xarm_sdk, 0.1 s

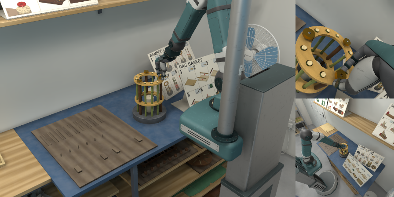R 522 -71 1098, 0 0 -100, 98 -19 0, 10, tips 16 30 124, 15 65 126, 7 45 63. Base. Camera -541 906 1764, 67 -56 -48, -65 -76 -2
arm.set_servo_cartesian([522.2, -70.8, 1098.5, 180.0, -0.1, 79.3])
arm.set_gripper_position(91)
arm.move_thumb(16.5, 29.6, 124.3)
arm.move_index(15.2, 64.6, 125.5)
arm.move_middle(6.9, 45.2, 62.6)
base.move(0.0, 0.0, 0.0)

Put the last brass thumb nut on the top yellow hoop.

arm.set_servo_cartesian([522.1, -70.5, 1098.3, 180.0, -0.1, 79.3])
arm.set_gripper_position(0)
arm.move_thumb(16.3, 34.5, 122.6)
arm.move_index(15.8, 59.6, 123.6)
arm.move_middle(6.9, 45.2, 64.1)
